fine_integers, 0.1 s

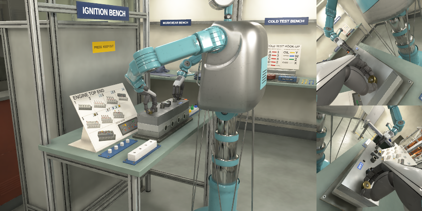R 373 -187 154, 0 -1 -100, 14 99 -1, 19, tips 15 28 124, 24 61 126, 7 62 125. L 374 182 154, 0 1 -100, 20 98 1, 20, tips 15 -28 124, 24 -63 125, 7 -63 125. Base. Camera -383 1492 572, 46 -85 -25, -88 -47 0
37313,-18695,15364,-2258,-31291,105,1918,1456,2765,12410,2429,6136,12584,666,6231,12510,37362,18240,15441,-3216,-31248,-113,1953,1455,-2826,12407,2356,-6260,12517,651,-6297,12498,0,0,0

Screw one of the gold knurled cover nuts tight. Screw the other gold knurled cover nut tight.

37193,-18730,15272,-6722,-30634,94,458,1717,3845,12133,2313,5569,12422,636,5846,12372,37217,18275,15441,-7652,-30403,-36,457,1521,-3655,12214,2276,-5763,12377,642,-5777,12298,-2,0,-1
